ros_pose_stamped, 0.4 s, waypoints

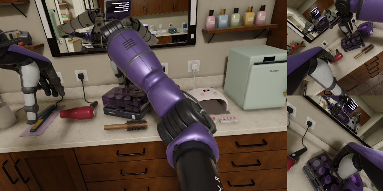R 1090 -193 1044, 7 -1 -100, 99 -7 7, 14, tips 27 64 217, 37 105 219, 7 102 219, -22 98 213, -49 102 191. L 763 52 1122, 0 0 -100, -100 0 0, 168, tips 26 19 216, 37 -182 218, 7 -183 219, -22 -184 213, -49 -181 180. Camera 196 -321 1394, 90 2 -44, -2 -100 -8
right_pose: {position: {x: 1.0904, y: -0.1934, z: 1.0443}, orientation: {x: 0.732, y: 0.681, z: 0.024, w: 0.026}}
right_gripper: {position: 0.0138}
right_thumb: {thumb_x: 0.0267, thumb_y: 0.0638, thumb_z: 0.2175}
right_index: {index_x: 0.0374, index_y: 0.1054, index_z: 0.2193}
right_middle: {middle_x: 0.0065, middle_y: 0.1023, middle_z: 0.2194}
right_ring: {ring_x: -0.0217, ring_y: 0.0981, ring_z: 0.2129}
right_little: {little_x: -0.0485, little_y: 0.1021, little_z: 0.1913}
left_pose: {position: {x: 0.7630, y: 0.0519, z: 1.1223}, orientation: {x: -0.707, y: 0.707, z: 0.001, w: 0.000}}
left_gripper: {position: 0.1680}
left_thumb: {thumb_x: 0.0265, thumb_y: 0.0186, thumb_z: 0.2162}
left_index: {index_x: 0.0368, index_y: -0.1824, index_z: 0.2183}
left_middle: {middle_x: 0.0070, middle_y: -0.1830, middle_z: 0.2192}
left_ring: {ring_x: -0.0219, ring_y: -0.1840, ring_z: 0.2127}
left_little: {little_x: -0.0490, little_y: -0.1809, little_z: 0.1799}

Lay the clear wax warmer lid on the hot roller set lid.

right_pose: {position: {x: 1.0906, y: -0.1931, z: 1.0283}, orientation: {x: 0.731, y: 0.681, z: 0.023, w: 0.026}}
right_gripper: {position: 0.0000}
right_thumb: {thumb_x: 0.0278, thumb_y: 0.0749, thumb_z: 0.2140}
right_index: {index_x: 0.0369, index_y: 0.0989, index_z: 0.2175}
right_middle: {middle_x: 0.0070, middle_y: 0.0988, middle_z: 0.2180}
right_ring: {ring_x: -0.0217, ring_y: 0.0980, ring_z: 0.2129}
right_little: {little_x: -0.0484, little_y: 0.1022, little_z: 0.1913}
left_pose: {position: {x: 0.7629, y: 0.0519, z: 1.1224}, orientation: {x: -0.707, y: 0.707, z: 0.000, w: 0.000}}
